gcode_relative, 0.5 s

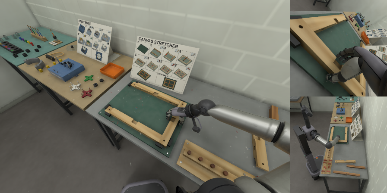R 407 -212 26, -1 2 -100, 62 78 1, 55, tips 12 5 104, 18 73 105, 3 73 106, -11 73 102. Base. Head -8 49. Camera 127 -13 585, 65 -9 -76, -14 -99 0

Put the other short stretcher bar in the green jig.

G91 G1 X0.5 Y-0.1 Z33.5 A0.0 B0.0 C0.0 S54.3
